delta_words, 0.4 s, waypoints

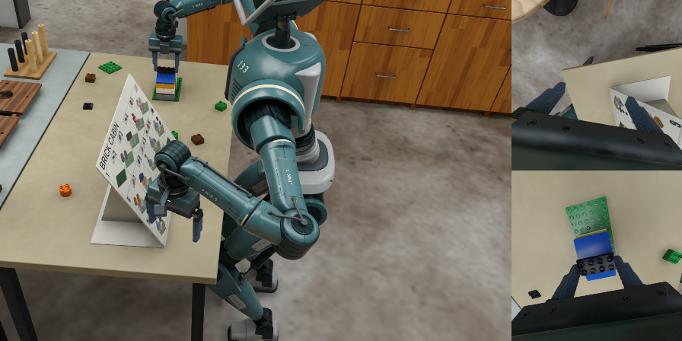R -230 933 1633, 0 100 0, 100 0 2, 63. L -107 904 843, 1 100 0, -90 1 43, 110. Base. Camera 1802, 6 64 76, 100 -10 0

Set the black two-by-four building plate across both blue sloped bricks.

R down 17 close 10 L right 0 B500500500
